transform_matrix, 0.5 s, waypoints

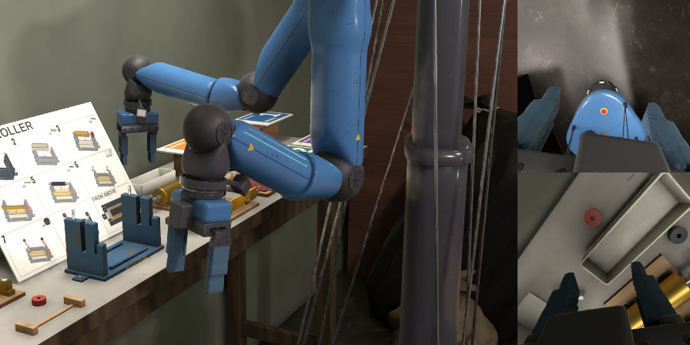R 586 -360 95, 5 -2 -100, -85 -52 -3, 60. L 277 457 136, 10 10 -99, 71 -70 0, 94. Camera 38 1598 624, 12 -96 -27, -99 -12 0
right matrix: 0.517 -0.855 0.053 0.586 -0.855 -0.518 -0.025 -0.360 0.049 -0.032 -0.998 0.095; gripper: 0.060
left matrix: 0.698 0.709 0.100 0.277 0.703 -0.705 0.096 0.457 0.139 0.004 -0.990 0.136; gripper: 0.094

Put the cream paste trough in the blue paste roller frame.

right matrix: -0.255 -0.967 0.006 0.569 -0.967 0.255 -0.007 -0.400 0.005 -0.007 -1.000 0.081; gripper: 0.082
left matrix: 0.698 0.709 0.100 0.277 0.703 -0.705 0.096 0.457 0.139 0.003 -0.990 0.136
